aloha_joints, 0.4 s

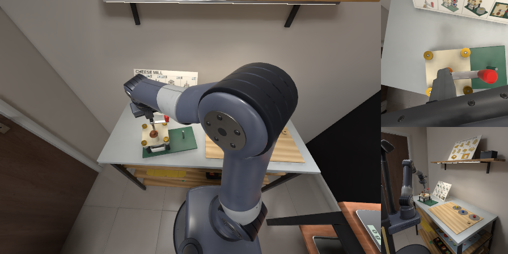R joints -48 24 82 -11 55 -152, 426 361 236, 34 16 -93, 42 -91 0, 0. Torso joints 521. Base. Camera 15 156 680, 62 2 -78, 3 -100 0
[-0.841, 0.414, 1.425, -0.185, 0.952, -2.658, 0.00, 0.521, 0.000, 0.000, 0.000]

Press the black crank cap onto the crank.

[-0.851, 0.424, 1.440, -0.193, 0.931, -2.641, 0.00, 0.520, 0.000, 0.000, 0.000]
